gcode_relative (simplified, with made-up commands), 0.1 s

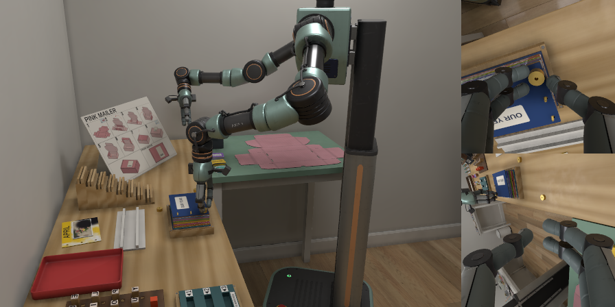R 577 15 215, -31 71 -63, 25 -58 -78, 10, tips 0 -14 146, 12 13 146, -12 13 146. L 349 504 92, 0 0 -100, -8 100 -1, 19, tips 0 18 145, 12 -18 147, -12 -18 146. Base. Camera -32 1619 668, 24 -91 -33, -97 -25 -1

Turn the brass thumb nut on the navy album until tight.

T1 G91 G1 X0.0 Y0.0 Z0.0 A0.0 B0.0 C0.0 S10.0
T2 G91 G1 X-0.3 Y0.2 Z-0.5 A0.0 B0.0 C12.0 S19.1
